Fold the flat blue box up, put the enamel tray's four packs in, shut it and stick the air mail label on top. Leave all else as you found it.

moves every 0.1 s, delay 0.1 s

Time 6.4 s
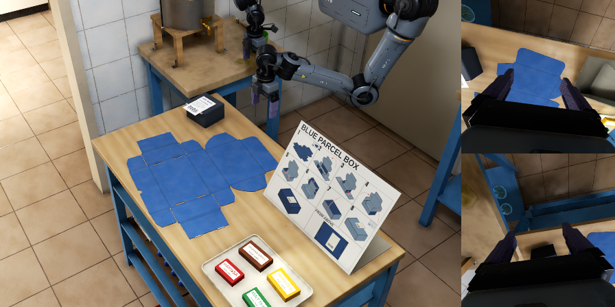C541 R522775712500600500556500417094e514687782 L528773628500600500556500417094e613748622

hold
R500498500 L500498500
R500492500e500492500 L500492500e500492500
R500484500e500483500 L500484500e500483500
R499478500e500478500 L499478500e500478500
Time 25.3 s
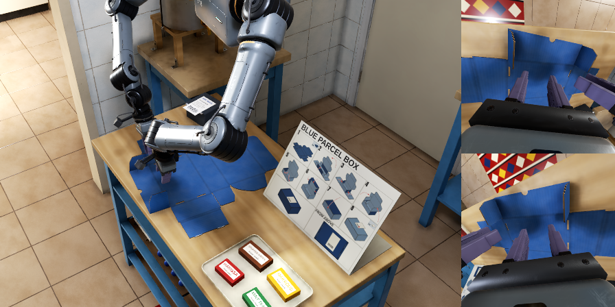C541 R429794593512596473459530586043e402694677 L443794564487596527458470586045e495696491

R536516548508500504500 L560516498492500496500
R532519548508500503500 L558519496492500496500
R532521548508500503500 L558521495492500496500
R532522549508500504500 L558522495492500496500
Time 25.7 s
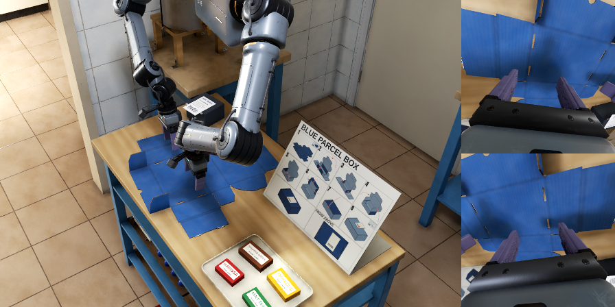C541 R445800613507599485458517589080e408697686 L469800564493599515457484589080e504698489

R529520546508500504500 L554520495493500496500
R518512529 L533512497
L510504498
L499500498499500500500
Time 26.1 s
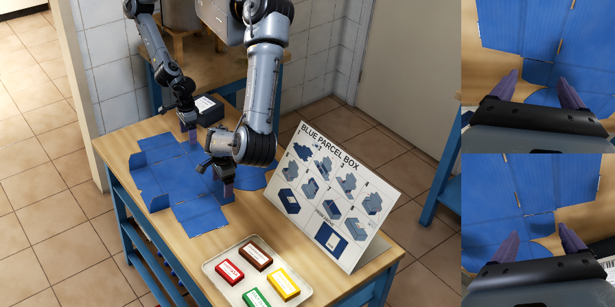C541 R458808631502600495457505590080e413700691 L491808562498600506456494590080e512701490

hold
hold
hold
hold
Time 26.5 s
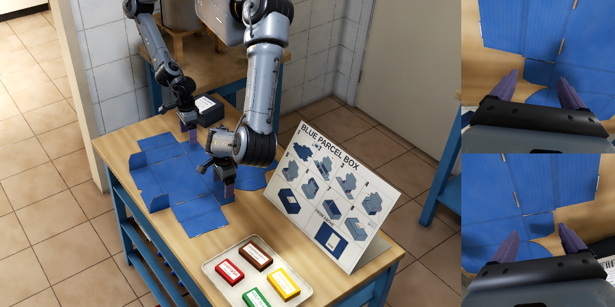C541 R457808631502600495457505590080e413700691 L491808562498600505456495590080e512701490

R500518502 L499519502
R500534504e505511486 L499535504
R501528503 L500528503
R499513499 L500512501
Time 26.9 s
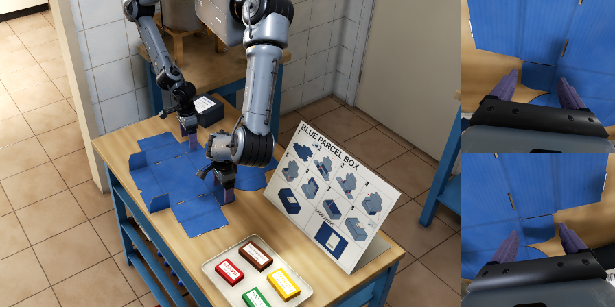C541 R457815632502600495457505590080e414702688 L491815563498600505456495590080e510704494

R501505497 L499504501
R503502496 L498502505
R504501495 L497501507
R504500494501500500500 L497501508500500500500
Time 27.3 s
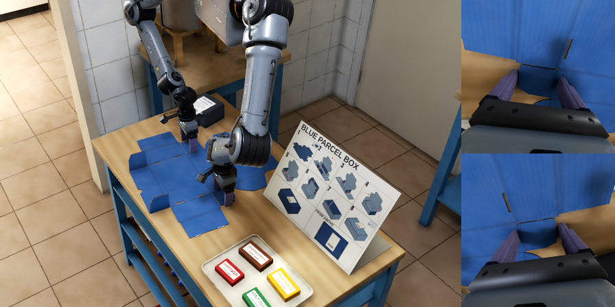C541 R457819632502600496457505590081e415704686 L490819563498600504456496590081e510705496

R503500496507500503500 L498500505494500497500
R503498496512500506500 L498498505489500494500
R503496495514500507500 L497497505486500493500
R503494494512500506500 L497495506488500494500
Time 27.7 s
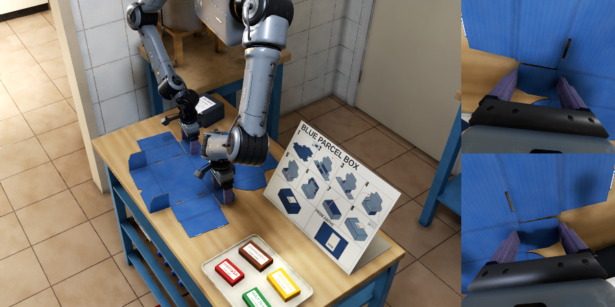C541 R458818631497600507457493590081e418708682 L490818564503600494456507590081e508709501

R504489492502499501500 L496489508497500499500
R505484490491499496500 L495484510508501505500
R505481490485500493500 L493481510515501508500
R504481491483500492500 L494481509517500508500
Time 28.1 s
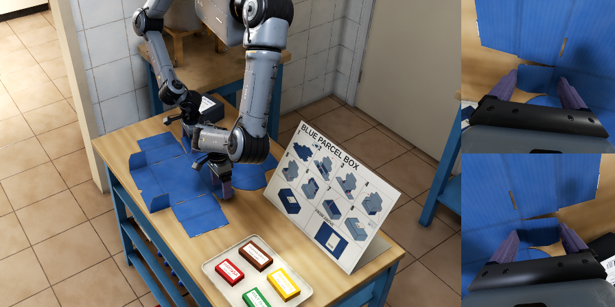C541 R459813630494599512457486589081e421710680 L490813565506599488457514589081e509712505

R500486500484500492500 L499486500516500508500
R495494511485500492500 L505494490515500507500
R492505517486500493500 L508504483514500506500
R492512516487500494500 L507512485514500507500
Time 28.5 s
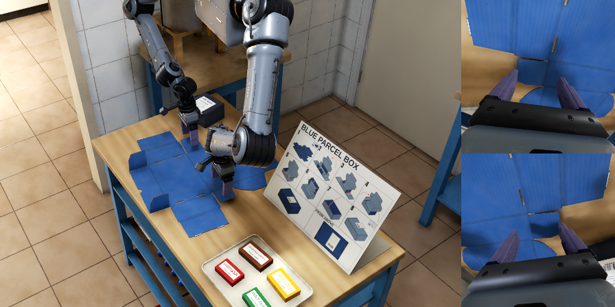C541 R458808630505599490457511590080e413699692 L490808565496599510457489590080e513701490

R495515508487500494500 L504516491513500507500
R499515501487500494500 L501515498513500507500e508497497
R502508496487500494500 L497507504513500507500
R504499492488500495500 L495499507512500506500
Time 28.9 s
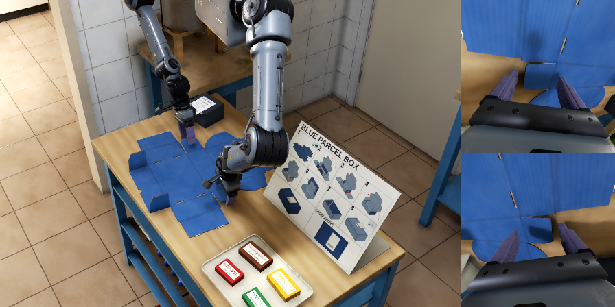C541 R456814634514595471459532585080e414695700 L492814561486595530459467585080e519696485

R505493490491500496500 L496494510508500504500
R505491489494500497500 L495491511505500503500
R506486487498500499500 L494486513502500501500
R508483483500500500460 L492483517500500500460
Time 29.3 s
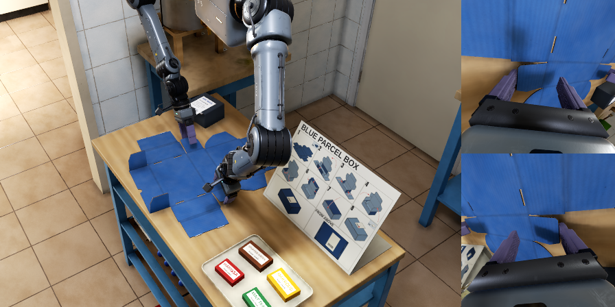C541 R458812631520589459461546580081e415694702 L490812564480589541462454580081e521696485

R508484484503500501500 L492484516498500499500
R506487487505500503500e494502490 L493487513495500497500
R506491487506500503500 L493491512494500497500
R507496485506500503500 L492495515494500497500
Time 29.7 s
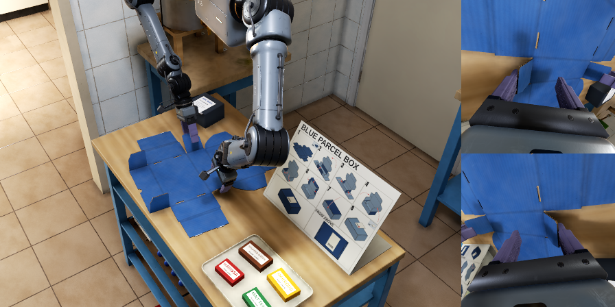C541 R461806625518591462461543582073e413694700 L487806570481590539461457581075e519696485

R510499480 L491500520
R512503477 L489504524
R511509478499500499500 L490509523501500501500
R510513479497500498500 L491513520503500502500
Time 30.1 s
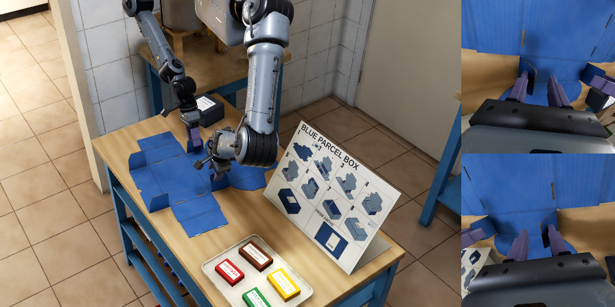C541 R465805616515593467459536584041e413699692 L483805579484593533460464584041e513701490

R508516484496500498500 L492515516504500502500
R506516488496500498500 L494516512504500502500
R504515493 L496515507503500501500
R502512496 L498512504
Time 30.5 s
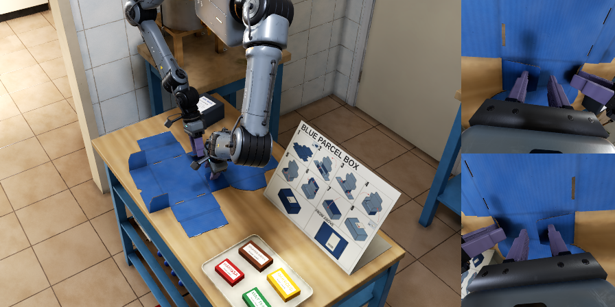C541 R468811609518591463461541582041e416704686 L479811586482591537461459582041e510706496

R501507498 L499507502
hold
hold
R500480500502500501500 L500480500498500499500e496493492
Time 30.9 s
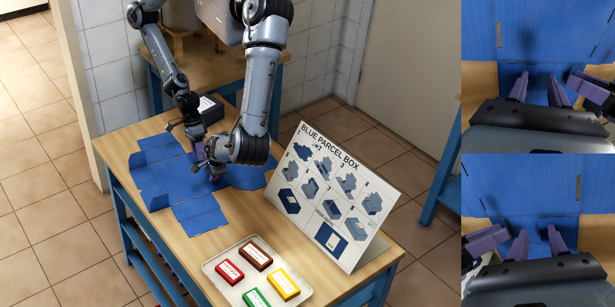C541 R469814608518591463461541582040e417706684 L479814587482591538461458582041e510708498

R500459500504500502500 L500459499496498498500e497486485
R498458499 L498456496499490497500
R498471499501500501500 L499464494503481495500
R493488496504500502500 L503474492505475494500
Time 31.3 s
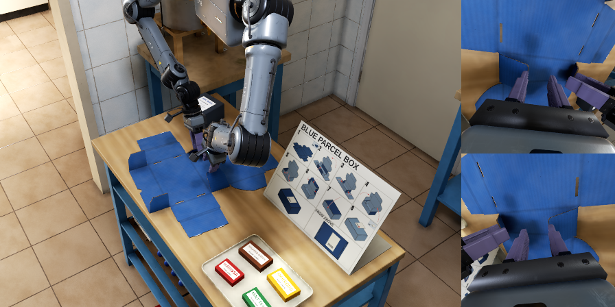C541 R468801608516593466460538583041e414702687 L478801586482592534454461580041e510703493

R486500490507500503500 L504480490506472495540
R482506486508500503500e494505474 L507486485507470495540
R483508486508500504540 L510491484507469494540
R485509486508500504540 L512496484507470494540
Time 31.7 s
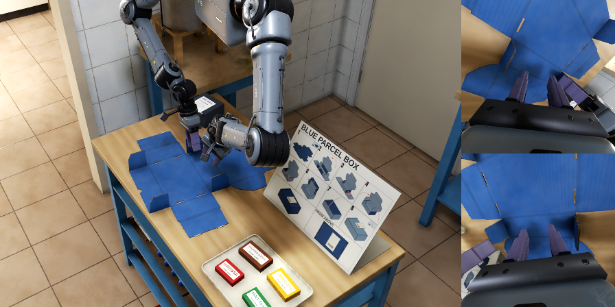C541 R464799604513596474459529586041e411702682 L480792582476591534423461551041e522699488

R487509486508500504540 L513500484507470494540
R489510484508500504540 L513503483506470495527
R491511483508500504535 L514504484506470495500e521494499
R492512483508500504500 L515506485507470494500
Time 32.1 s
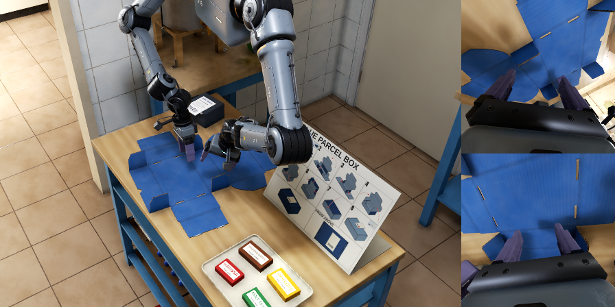C541 R458803599508598484458518589066e413706669 L485791575470590531407465512089e534696486

R494512483508500504500 L514507484507470494500
R496512483508500504500 L514508485507470495500
R497511485508500504500 L514508487506472495500
R498507491505500502500 L509505493503483497500
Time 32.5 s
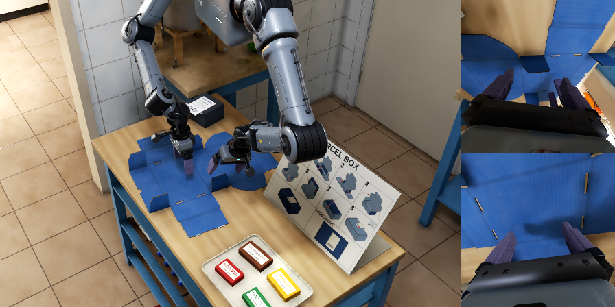C541 R455809590501600497457503590094e418710654 L492794568464590525411476460094e543694487

L502502497
L498501501500500500500
L499500500
hold
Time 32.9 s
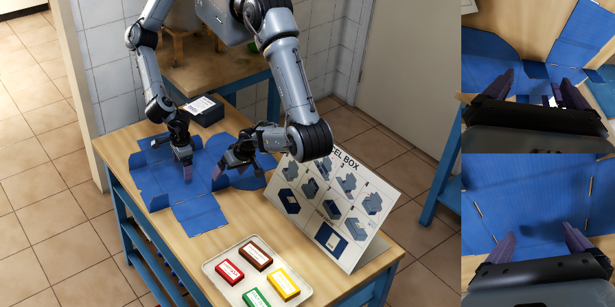C541 R454811588499600502457498590094e420712649 L494795566463590522418480447094e545694487

hold
R500500500
R500503500 L498504502
R500510501 L495509504
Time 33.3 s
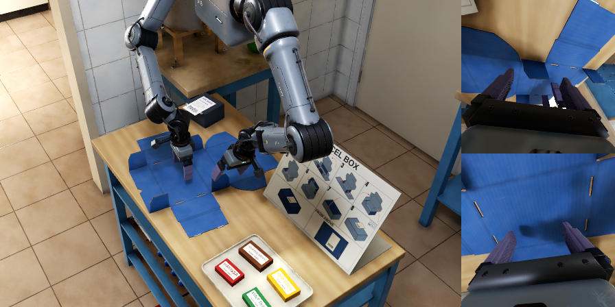C541 R454811588499600501457498590094e420712649 L494795566464591522418480447094e545693487

R499514502 L492513505
R499515501 L492515504501500499500
R499513500 L492516503
R500510500 L492516502
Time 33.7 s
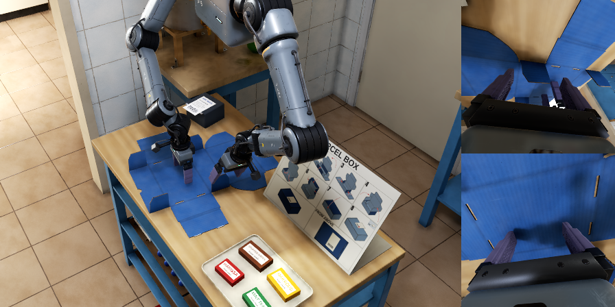C541 R454816589499600502457498590094e421712648 L491801568464591522418480447094e543697490

R500507501 L493516504
R500507501 L493515504500501499500
R500509501 L493512502
R500511501 L493506497
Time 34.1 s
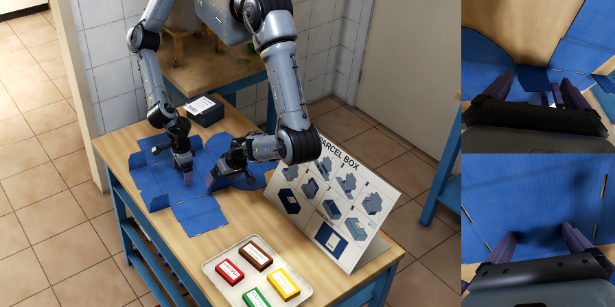C541 R454818588500600500457500590093e422712648 L488808569465591523417481447094e539702493

R500512501 L493499495500498499500e494499497
L492492493500496497500
L488487490499494496500
L486485488498492495500
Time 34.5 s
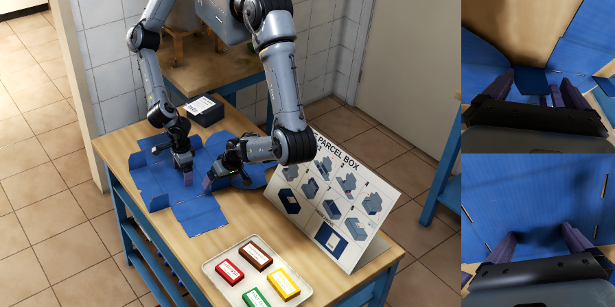C541 R454819588500600500457500590093e422712648 L485808569467592523418484446094e537702493

L483485487496492493500
L480486487494493492500
L477488487492495492500
L474491487491498492500
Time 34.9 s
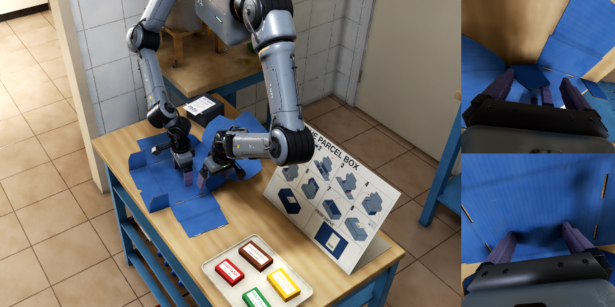C541 R454819588500600500457500590093e422712648 L482803565476595517421491439094e534701491

L473495486490501492500
L473499487490504492500
L474502488492506493500
L475505490494509495500
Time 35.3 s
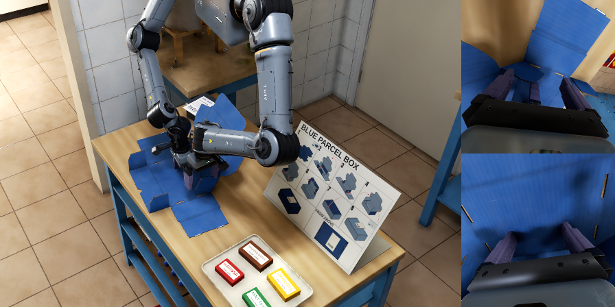C541 R454819588500600500457500590093e422712648 L471799561491600505419496441094e525707497

L478506492495510496500
L482507494497510497500
L490499496499508498500
L499486498e493499498
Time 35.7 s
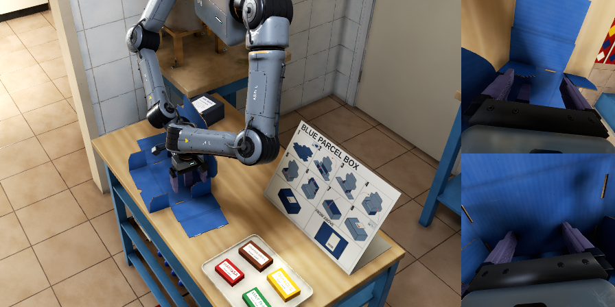C541 R454819588500600500457500590093e422712648 L462801559500600501411500454094e514712504

L492478494503501500500
L475479483511502497500
L460485473517503494500e475481482
L457492468520503493500e465475480
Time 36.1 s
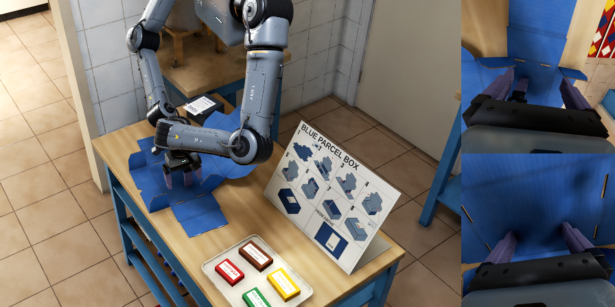C541 R454819588500600500457500590093e422712648 L456794556503600508409506458094e509710501

L462504471517503495500e464480488
L471520480510502497500e471493504
L485533494505501499500e480504515
L498539505502500500500
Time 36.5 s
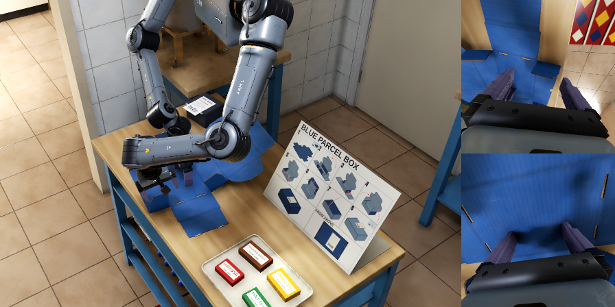C541 R454819588500600500457500590093e422713648 L440796545511594531409522465094e495703498

L506532508
L509516506
L510500502499501500500
L510490501498503500500
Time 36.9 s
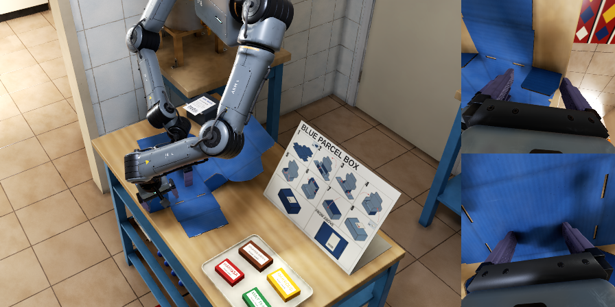C541 R454819588500600500457500590093e422712648 L440809547512594533409523466094e492706504

L513486503498505500500
L515485504497506499500
L519486504495506497500
L522486507494506497500
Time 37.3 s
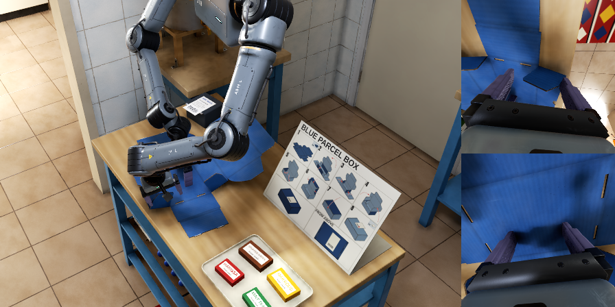C541 R454819588500600500457500590093e422712648 L443803548512595529407521471094e495705501

L522488508493504496472
L519493509492502495500
L517497510493500495500e488498504
L519500510494497495500e487496502
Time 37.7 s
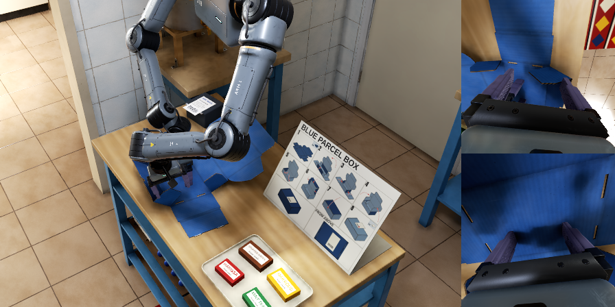C541 R454819588500600500457500590093e422712648 L450798551517597517406521473090e495705501

L521503510494495495500e490498502
L522504511495494496500e494499502
L521506510497493497500e497499501
L519507508499493497500e501500500
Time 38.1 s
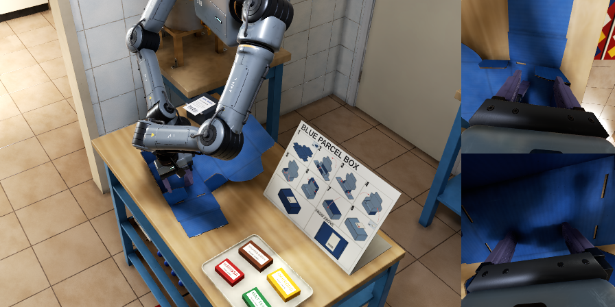C541 R454819588500600500457500590093e422712648 L456798556520597510409522465066e491703501

L517506506500495498500e503502500
L516506504
L514505503
hold
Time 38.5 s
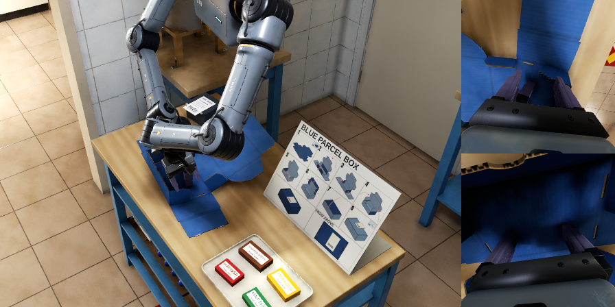C541 R454819588500600500457500590093e422712648 L461799559519598510412521458067e492703500

hold
L509505501
hold
L507504500
L505504499
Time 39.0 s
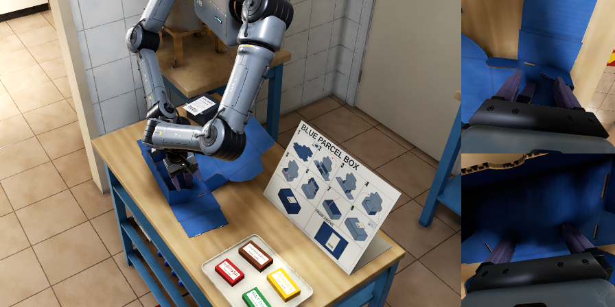C541 R454819588500600500457500590093e422712648 L462799559519598510412521458067e493704500

R500506501502500501467 L504504499
R500495500 L504504499
R496479506500500502460
R488461517498500504460
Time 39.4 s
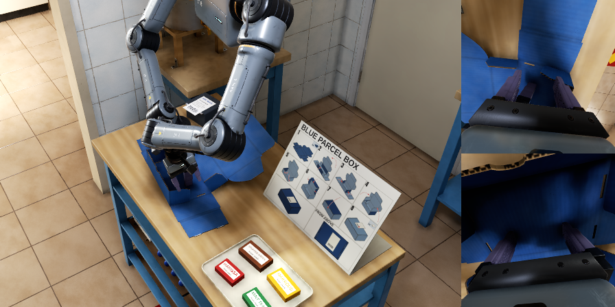C541 R454816588500600501457499590087e422713648 L462799559520598510412522458066e492704500

R483455530497500506460
R486457538497500506500
R491466544497500507500
R493478550496500508500
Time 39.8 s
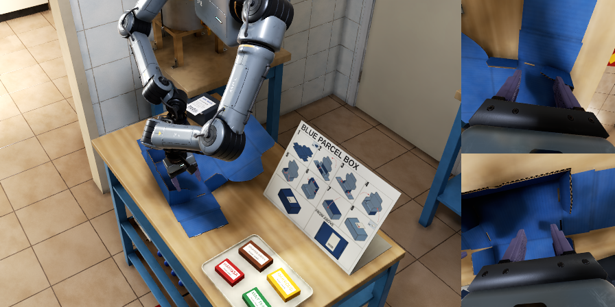C541 R448798602491600496457500590043e413707664 L462799559520597510412522458066e492704500

R505488549496500507500
R522495538497500507500e489485514
R533507524497500506492e489494481
R528524516497500505500e491500456
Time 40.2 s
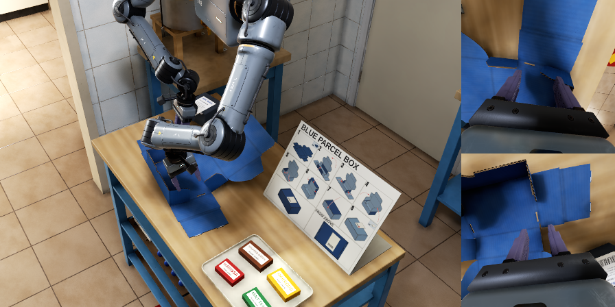C541 R453794620480598491457500590033e407699679 L462799559520597510412522458066e492703500

R516531511498500505500e498505453
R508528505498500504500
R504519502499500502468
hold
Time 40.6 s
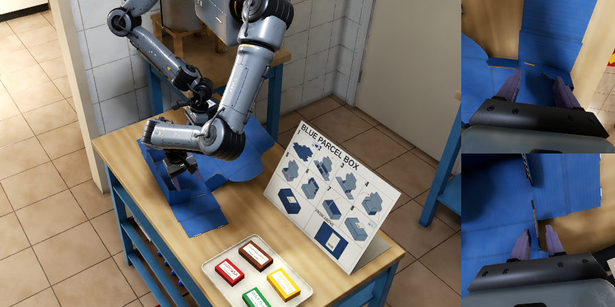C541 R459805623474596487457500590025e406700661 L462799559520597510412522458066e492703500

R501502501
hold
hold
hold
R500499499503500493500
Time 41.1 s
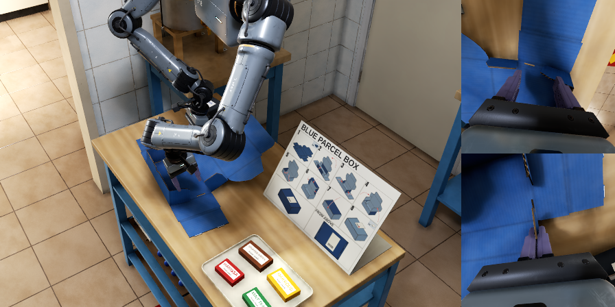C541 R459806623473596487457500590006e406701659 L462799559520597510412522458066e492703500

R496498497507499486500
R491498497509500480500
R489499496511500477500e501498516
R486500495513499474500e494496492
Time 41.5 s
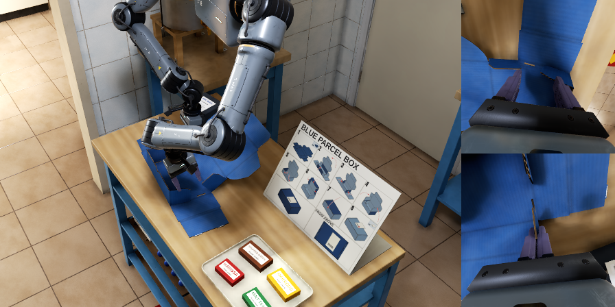C541 R457806622492600496457500590006e408701673 L462799559520597510412522458066e492703500

R485501494514500472500e492495478
R486502494514500473500
R488504494513500474500
R490504495511500477500
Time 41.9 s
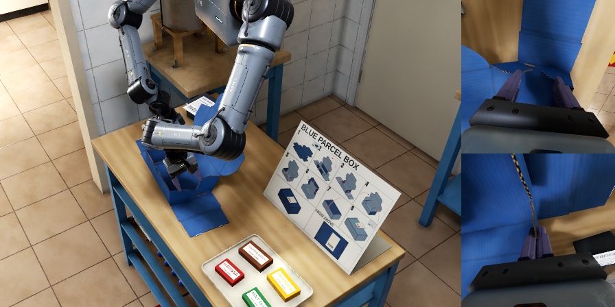C541 R451806620533593516456500590006e405700665 L462799559520597510412523458065e492703500

R492505496509500481500
R494505497507500485500e507502458 L502507500498500502500
R496504498506500489500e507499460 L502510500496500507500
R497503499504500494500e506499473 L503511500495499510500
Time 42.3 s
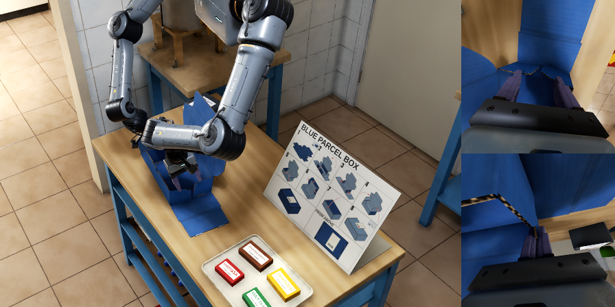C541 R447807618560575529456500590006e408701647 L462800559518598509412520458065e493704500

R498502499501500498500 L502512500495499509500
R499501500 L502511500496500507500
L502511500497500505500
L503511500498500503500
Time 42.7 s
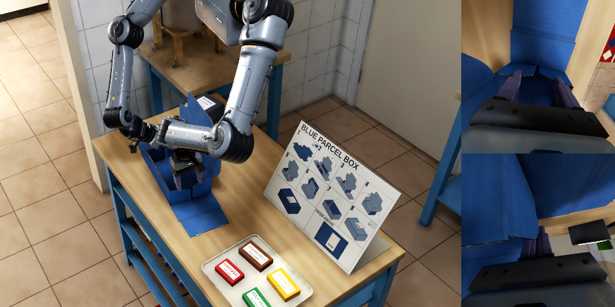C541 R447808617565569531457500590006e410701639 L462801559503600501410503457066e498704498

hold
hold
hold
hold
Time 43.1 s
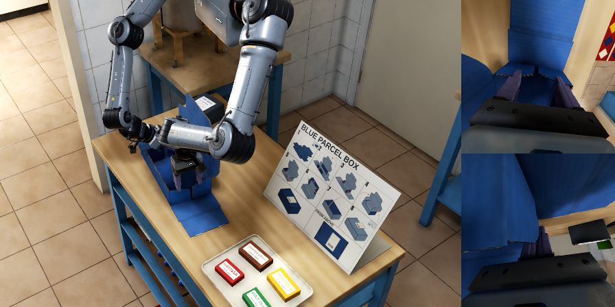C541 R446808617565569531457500590006e410701639 L462801559501600500410501457066e499704498

hold
R501501502
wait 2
R501501502500500501520
hold
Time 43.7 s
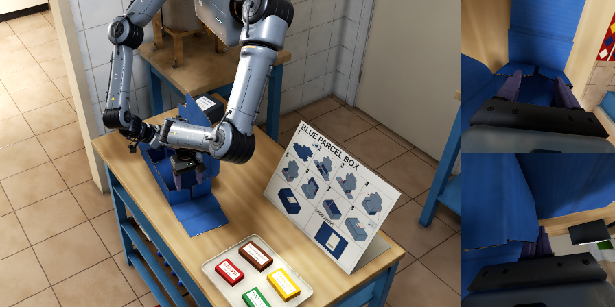C541 R446808617565569531457500590006e410701639 L462801559501600500410501457066e499704498

hold
hold
hold
hold
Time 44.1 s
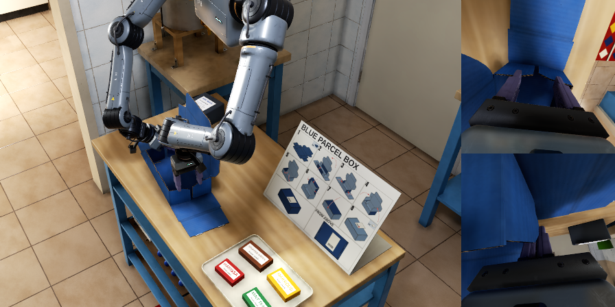C541 R446808617565569531457500590013e410701639 L462801559500600500410501457064e499704498

hold
hold
R500500501499500502500
R499497501496499509500
